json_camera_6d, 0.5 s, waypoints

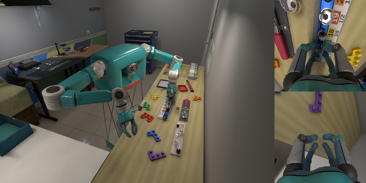R -31 216 759, 30 94 14, -41 26 -88, 22, tips 0 -18 123, 17 0 123, 0 17 123, -18 0 123. L 280 58 1228, 2 85 52, -85 29 -45, 21, tips 0 14 123, 15 0 123, 0 -20 123, -17 0 123. Base. Camera 745, -2 -85 -52
{"right": {"position": [-0.031, 0.216, 0.759], "rotation": [0.862, -0.204, -0.463, -0.409, 0.259, -0.875], "gripper": 0.022, "thumb": [0.000, -0.018, 0.123], "index": [0.017, 0.000, 0.123], "middle": [0.000, 0.017, 0.123], "ring": [-0.018, 0.000, 0.123]}, "left": {"position": [0.280, 0.058, 1.228], "rotation": [0.532, 0.432, -0.728, -0.847, 0.289, -0.447], "gripper": 0.021, "thumb": [0.000, 0.014, 0.123], "index": [0.015, 0.000, 0.123], "middle": [0.000, -0.020, 0.123], "ring": [-0.017, 0.000, 0.123]}, "base": [0.000, 0.000, 0.000]}

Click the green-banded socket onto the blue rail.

{"right": {"position": [-0.031, 0.216, 0.759], "rotation": [0.862, -0.205, -0.463, -0.409, 0.259, -0.875], "gripper": 0.022, "thumb": [0.000, -0.017, 0.123], "index": [0.017, 0.000, 0.123], "middle": [0.000, 0.017, 0.123], "ring": [-0.018, 0.000, 0.124]}, "left": {"position": [0.281, 0.044, 1.222], "rotation": [0.532, 0.432, -0.729, -0.847, 0.290, -0.446], "gripper": 0.021, "thumb": [0.000, 0.017, 0.123], "index": [0.017, 0.000, 0.123], "middle": [0.000, -0.018, 0.123], "ring": [-0.018, 0.000, 0.123]}, "base": [0.000, 0.000, 0.000]}
